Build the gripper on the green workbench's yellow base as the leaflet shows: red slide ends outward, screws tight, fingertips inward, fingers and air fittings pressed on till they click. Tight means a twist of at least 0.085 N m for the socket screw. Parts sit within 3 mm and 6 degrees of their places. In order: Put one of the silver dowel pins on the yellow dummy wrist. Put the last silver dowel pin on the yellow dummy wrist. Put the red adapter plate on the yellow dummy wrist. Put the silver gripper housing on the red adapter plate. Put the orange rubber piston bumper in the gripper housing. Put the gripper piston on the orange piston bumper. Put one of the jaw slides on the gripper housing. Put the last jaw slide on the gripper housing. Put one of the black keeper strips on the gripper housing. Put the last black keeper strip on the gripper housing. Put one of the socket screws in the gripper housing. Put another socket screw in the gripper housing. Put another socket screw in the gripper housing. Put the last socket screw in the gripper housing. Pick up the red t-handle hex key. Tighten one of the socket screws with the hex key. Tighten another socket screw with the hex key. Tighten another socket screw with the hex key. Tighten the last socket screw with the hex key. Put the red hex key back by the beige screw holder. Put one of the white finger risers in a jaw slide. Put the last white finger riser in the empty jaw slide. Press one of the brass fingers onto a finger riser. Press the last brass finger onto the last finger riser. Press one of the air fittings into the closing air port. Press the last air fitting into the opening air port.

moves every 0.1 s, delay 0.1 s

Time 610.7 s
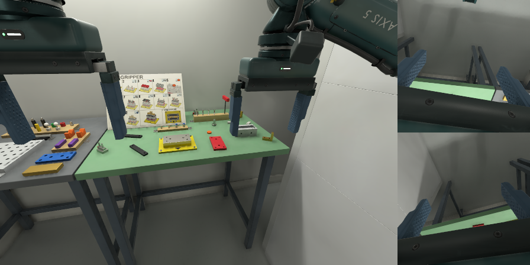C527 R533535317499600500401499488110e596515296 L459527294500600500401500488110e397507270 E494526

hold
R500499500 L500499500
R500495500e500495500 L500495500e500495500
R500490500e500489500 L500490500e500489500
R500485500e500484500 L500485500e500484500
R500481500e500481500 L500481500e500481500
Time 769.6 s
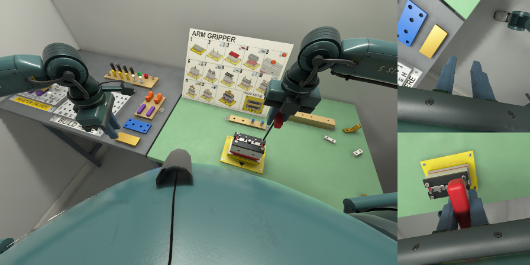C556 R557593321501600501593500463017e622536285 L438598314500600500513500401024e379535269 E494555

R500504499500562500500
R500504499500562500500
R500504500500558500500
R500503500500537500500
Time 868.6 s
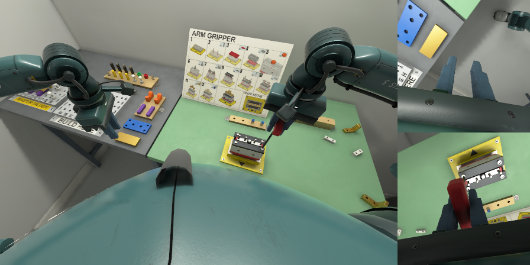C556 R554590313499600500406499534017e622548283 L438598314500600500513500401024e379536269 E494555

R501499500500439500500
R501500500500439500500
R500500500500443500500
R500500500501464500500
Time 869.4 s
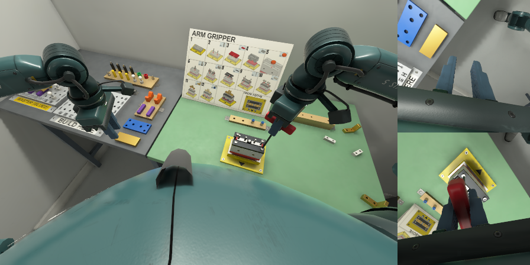C556 R554590312500600500427500431017e622548284 L438598314500600500513500401024e379536269 E494555

R500507500499499499500
R500509500
R500508500500504500500
R500506499500525500500
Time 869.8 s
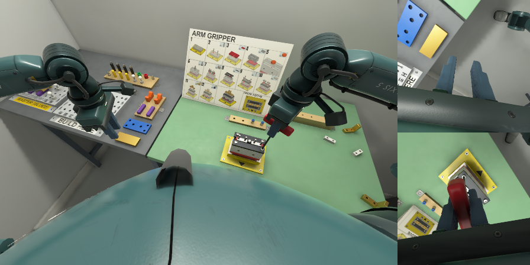C556 R554592313501600500427500431017e622549284 L438598314500600500513500401024e379536269 E494555

R500504500500547500500e501499499
R500504500500558500500
R500504500500561500500
R500504500500562500500
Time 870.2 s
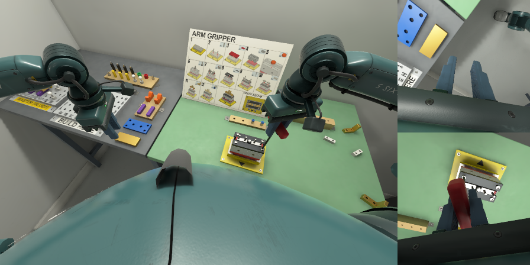C556 R554592313501600500402500479017e622548284 L438598314500600500513500401024e379536269 E494555

R500504500500562500500
R500504500500561500500
R500504500500561500500
R500504500500562500500
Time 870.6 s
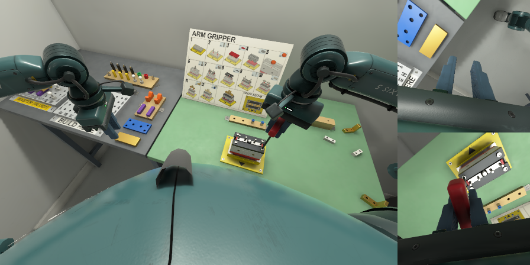C556 R554592313500600500429500570017e622549284 L438598314500600500513500401024e379536269 E494555

R500504500500562500500e501499499
R500504500500562500500
R500504500500561500500
R500504500500561500500
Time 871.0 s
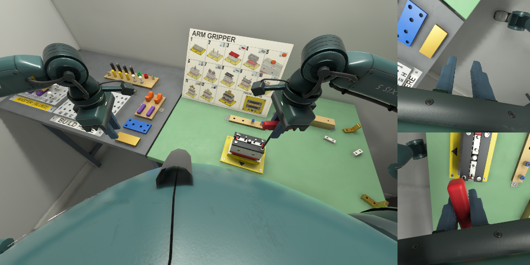C556 R554592313500600500509500600017e622549283 L438598314500600500513500401024e379536269 E494555

R500504500500562500500
R500504500500562500500
R500504500500562500500
R500504500500561500500
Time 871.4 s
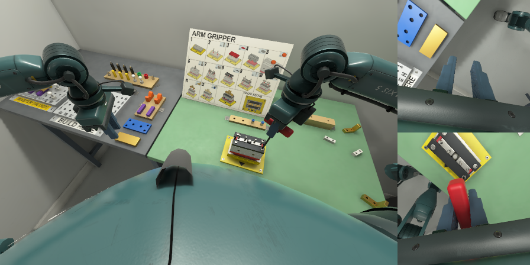C556 R554592313500600501583499556017e622550283 L438598314500600500513500401024e379536269 E494555

R500504500500561500500e500500500
R500504500500562500500
R500504500500561500500
R500504500500561500500
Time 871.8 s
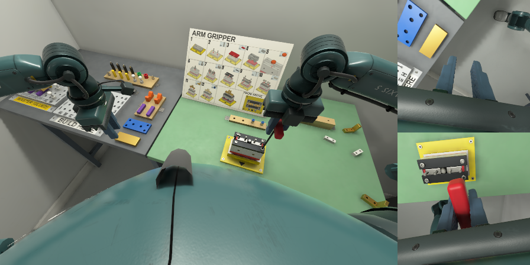C556 R554592313501600501598500482017e622550283 L438598314500600500513500401024e379536269 E494555

R500504500500562500500
R500504500500562500500
R500504500500557500500
R500504500500537500500
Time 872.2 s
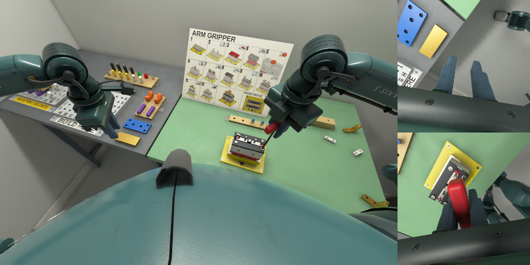C556 R554592313501600501540500408017e621551284 L438598314500600500513500401024e379536269 E494555

R500504500500515500500
hold
hold
R500499500500499500500
R500494500500494500500
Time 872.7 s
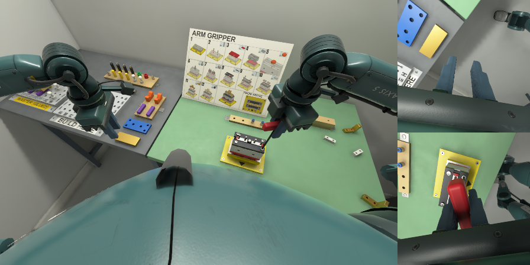C556 R554592313501600501518500402017e621552284 L438598314500600500513500401024e379536269 E494555

R500492500500475500500
R500494500500455500500e500494501
R500497500500443500500e501494500
R500499500500440500500
